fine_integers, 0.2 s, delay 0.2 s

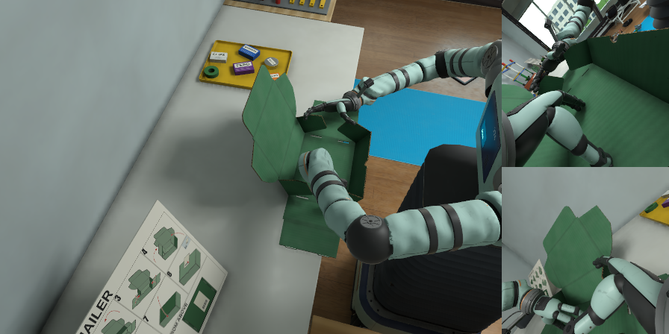R 483 -108 898, 0 100 2, 100 0 -10, 81, tips 13 -31 89, 18 110 90, 7 111 90. L 481 28 813, 1 -2 -100, -3 100 -2, 81, tips 13 9 103, 18 -89 104, 3 -90 104. Base. Camera 485 774 1812, 15 -58 -80, -96 -27 1
48310,-10772,89784,-12420,-11227,-11476,8060,1326,-3096,8906,1776,11043,8982,732,11110,9049,48137,2760,81258,-404,31354,-365,8060,1283,947,10256,1793,-8905,10420,322,-9021,10446,0,0,0

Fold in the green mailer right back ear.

46660,-10846,89226,-12362,-11263,-11405,8060,1321,-3098,8904,1744,11044,8977,322,11067,9086,48171,2844,80457,-434,31418,-247,7103,1318,582,10326,1750,-8945,10409,225,-8715,10620,-1,5,-2
